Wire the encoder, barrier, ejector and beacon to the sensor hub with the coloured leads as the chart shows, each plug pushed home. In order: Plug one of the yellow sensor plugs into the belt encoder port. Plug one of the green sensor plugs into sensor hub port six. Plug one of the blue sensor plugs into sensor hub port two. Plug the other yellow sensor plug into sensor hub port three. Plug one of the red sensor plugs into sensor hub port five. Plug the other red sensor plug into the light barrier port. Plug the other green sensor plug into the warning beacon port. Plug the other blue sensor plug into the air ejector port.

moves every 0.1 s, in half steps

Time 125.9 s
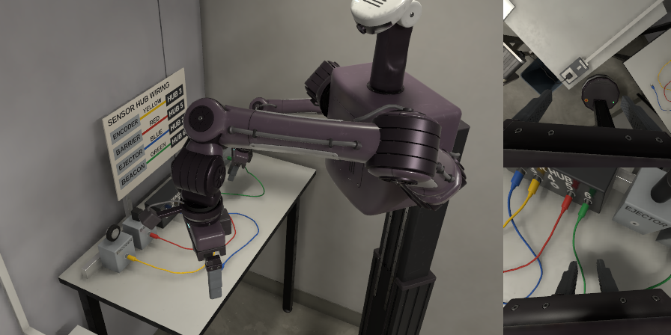C535 R478764615466594497491499600030e575683604 L479663404500600500467500595110e553592394

R500498392498466500500
R500498392498466500500
R500498394500466502500
R500498396500466502500
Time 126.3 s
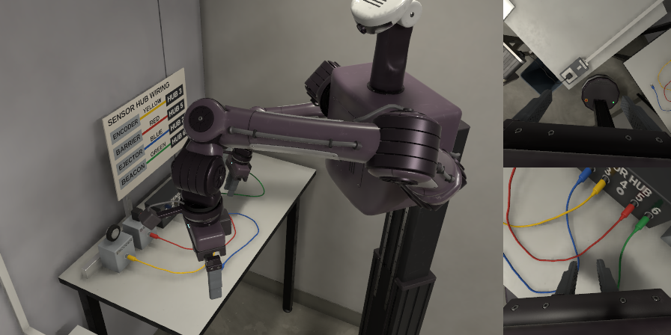C535 R478764591468594488465500594030e574684603 L479664404500600500467500595110e553592394

R500500394498466500500
R500502394500466500500
R500504394500466500500
R500508396498466500500
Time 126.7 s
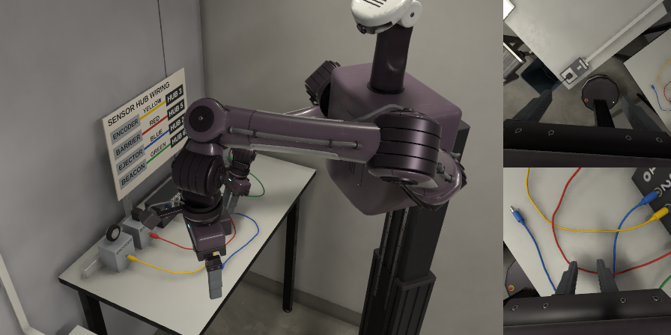C535 R477765568472594481442500582030e568687603 L479664404500600500467500595110e553592394

R500510396498466500500
R500510396500466500500
R500512398500466500500
R500514402500466500500
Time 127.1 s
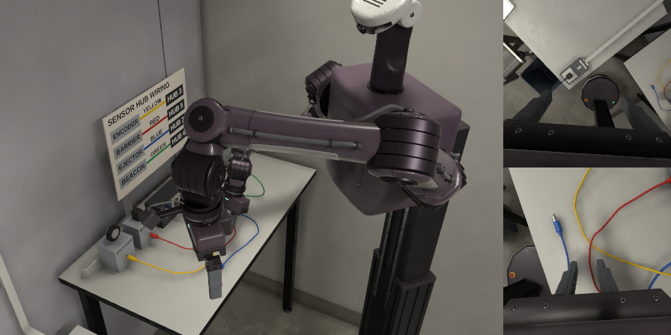C535 R477768548478594474425500566030e557693600 L479664404500600500467500595110e553592394

R501512412500470500500
R501510426498476500500
R502508442498482500500
R502504458500486500500
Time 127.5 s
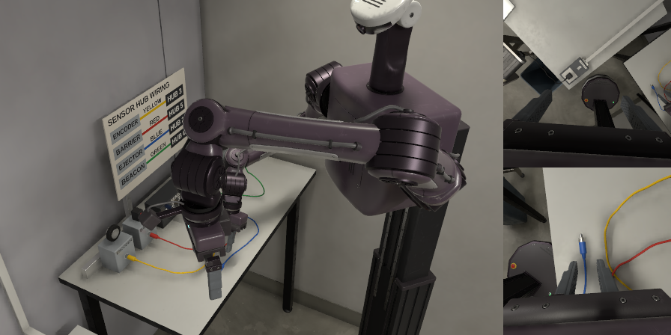C535 R476771529484594470413500549030e549698595 L479664404500600500467500595110e554592394

R503502478
R502500494
hold
hold
hold
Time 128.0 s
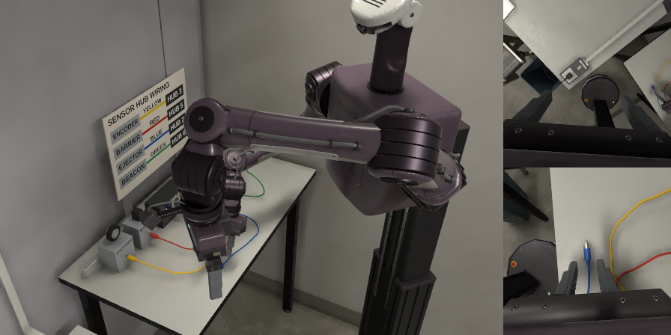C535 R476771525485594470411500545030e547699593 L479664404500600500467500595110e554592394

hold
R498512488
R493528478
R493536480
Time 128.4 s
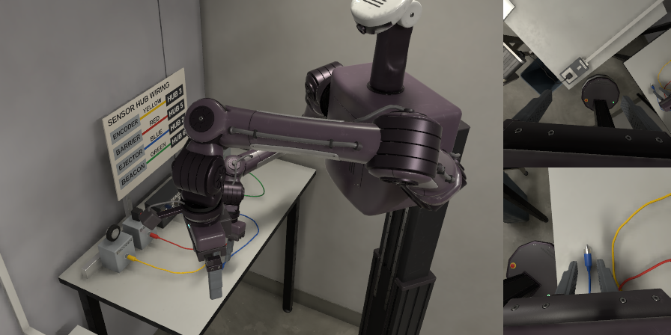C535 R475774523485594469411501545030e546701591 L479664404500600500467500595110e554592394

R498538490500502502500
R500534496
R502528500
R502520500
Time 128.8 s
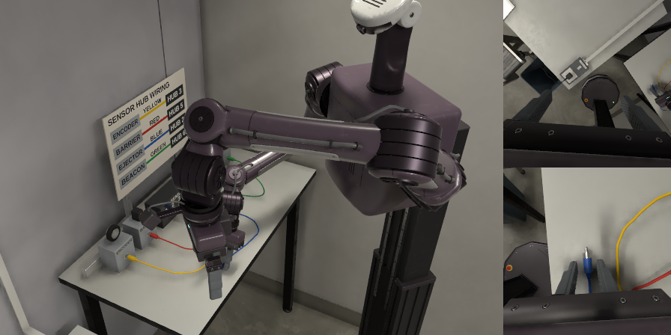C535 R475783521484594470411500546030e546702589 L479664404500600500467500595110e554591394

R502514500
R502508500
hold
hold
R502498500500500500470
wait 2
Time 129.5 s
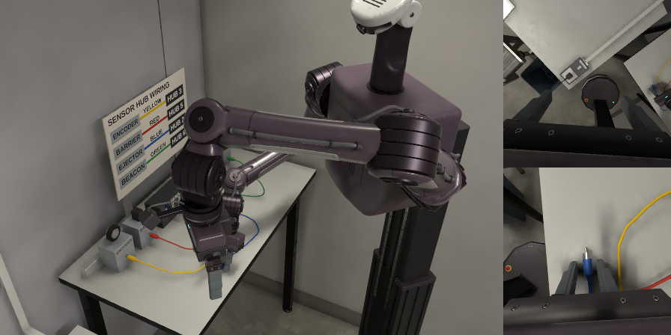C535 R474784521484594470411500546030e546702588 L479664404500600500467500595110e554592394

hold
hold
hold
hold
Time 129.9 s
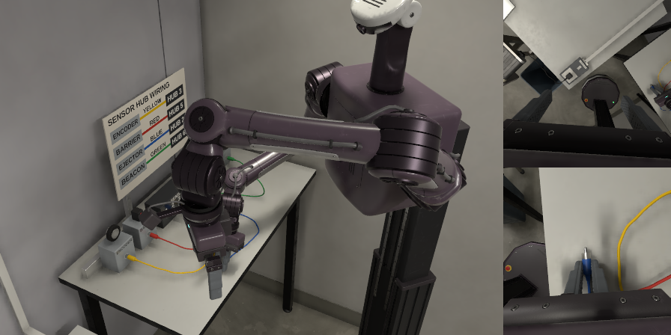C535 R474784521484594470411500546013e546702588 L479664404500600500467500595110e554592394

hold
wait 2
R502476508
R503452516500504500500
R503428524500516500500
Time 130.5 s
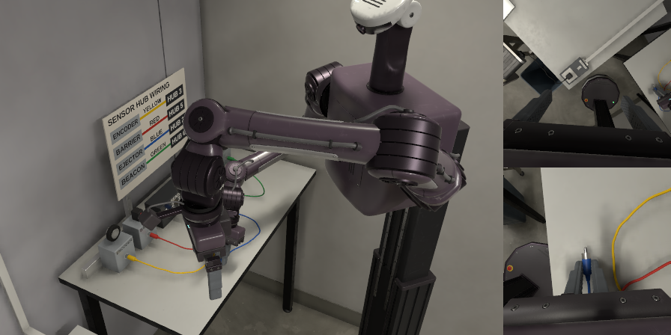C535 R475777524483594470413500549013e547701590 L479664404500600500467500595110e554591394

R503412530500528500500e523492513
R504406540500534500500
R504408552500536500500
R505418570500536500500
